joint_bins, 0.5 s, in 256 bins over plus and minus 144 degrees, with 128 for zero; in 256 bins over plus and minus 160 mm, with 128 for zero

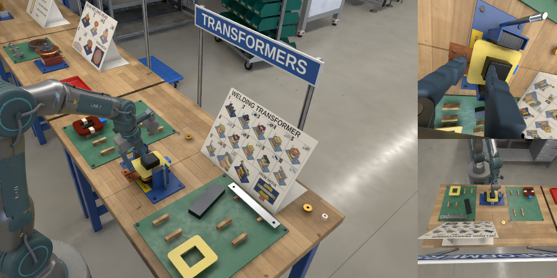R joints -24 9 118 -7 41 116, 479 173 96, 23 1 -97, 97 5 23, 42. Torso joints 35. Base. Camera 124 -666 929, 48 61 -63, 81 -59 4

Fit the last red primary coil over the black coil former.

128 127 127 128 130 128 119 128 128 128 128
